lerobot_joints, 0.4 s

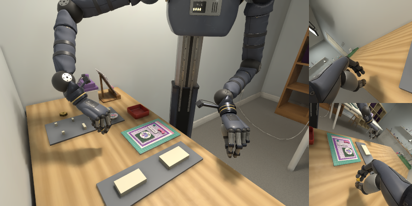R joints 21 74 -66 84 -48 43 72, 344 -395 87, 2 4 -100, 21 98 4, 6, tips 15 34 124, 24 57 125, 6 54 125, -10 41 61, -22 40 55. L joints -8 14 -42 95 119 42 -103, 444 71 74, 48 1 -88, -88 4 -48, 13, tips 15 -33 125, 24 -60 126, 6 -60 125, -10 -41 66, -21 -39 60. Torso joints 896. Base. Camera 883 -200 477, -89 1 -45, 0 100 2
{"right_j1.pos": 21.1, "right_j2.pos": 73.8, "right_j3.pos": -66.2, "right_j4.pos": 84.4, "right_j5.pos": -48.2, "right_j6.pos": 42.7, "right_j7.pos": 71.9, "right_grip.pos": 6, "right_thumb_x.pos": 15.2, "right_thumb_y.pos": 34.5, "right_thumb_z.pos": 124.3, "right_index_x.pos": 23.9, "right_index_y.pos": 56.6, "right_index_z.pos": 125.2, "right_middle_x.pos": 6.2, "right_middle_y.pos": 54.1, "right_middle_z.pos": 125.4, "right_ring_x.pos": -9.8, "right_ring_y.pos": 40.8, "right_ring_z.pos": 61.1, "right_little_x.pos": -21.8, "right_little_y.pos": 40.4, "right_little_z.pos": 55.0, "left_j1.pos": -8.2, "left_j2.pos": 14.0, "left_j3.pos": -42.2, "left_j4.pos": 94.5, "left_j5.pos": 119.2, "left_j6.pos": 42.1, "left_j7.pos": -102.7, "left_grip.pos": 13, "left_thumb_x.pos": 14.8, "left_thumb_y.pos": -32.7, "left_thumb_z.pos": 124.8, "left_index_x.pos": 23.9, "left_index_y.pos": -60.3, "left_index_z.pos": 125.6, "left_middle_x.pos": 6.0, "left_middle_y.pos": -60.4, "left_middle_z.pos": 125.3, "left_ring_x.pos": -10.0, "left_ring_y.pos": -40.6, "left_ring_z.pos": 66.5, "left_little_x.pos": -21.4, "left_little_y.pos": -39.5, "left_little_z.pos": 59.7, "t1.pos": 896.3, "forward.pos": 0.0, "left.pos": 0.0, "turn_left.pos": 0.0}

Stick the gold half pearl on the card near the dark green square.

{"right_j1.pos": 25.7, "right_j2.pos": 69.9, "right_j3.pos": -68.7, "right_j4.pos": 85.9, "right_j5.pos": -58.7, "right_j6.pos": 51.7, "right_j7.pos": 69.4, "right_grip.pos": 0, "right_thumb_x.pos": 15.8, "right_thumb_y.pos": 37.7, "right_thumb_z.pos": 123.1, "right_index_x.pos": 23.7, "right_index_y.pos": 54.8, "right_index_z.pos": 124.6, "right_middle_x.pos": 6.1, "right_middle_y.pos": 52.9, "right_middle_z.pos": 125.0, "right_ring_x.pos": -9.9, "right_ring_y.pos": 40.5, "right_ring_z.pos": 61.9, "right_little_x.pos": -21.5, "right_little_y.pos": 40.4, "right_little_z.pos": 54.9, "left_j1.pos": -8.2, "left_j2.pos": 14.0, "left_j3.pos": -42.2, "left_j4.pos": 94.5, "left_j5.pos": 119.2, "left_j6.pos": 42.1, "left_j7.pos": -102.7, "left_grip.pos": 13, "left_thumb_x.pos": 14.7, "left_thumb_y.pos": -32.0, "left_thumb_z.pos": 124.7, "left_index_x.pos": 23.8, "left_index_y.pos": -60.3, "left_index_z.pos": 125.6, "left_middle_x.pos": 6.0, "left_middle_y.pos": -60.6, "left_middle_z.pos": 125.3, "left_ring_x.pos": -10.0, "left_ring_y.pos": -40.6, "left_ring_z.pos": 66.5, "left_little_x.pos": -21.2, "left_little_y.pos": -39.5, "left_little_z.pos": 59.8, "t1.pos": 896.4, "forward.pos": 0.0, "left.pos": 0.0, "turn_left.pos": 0.0}
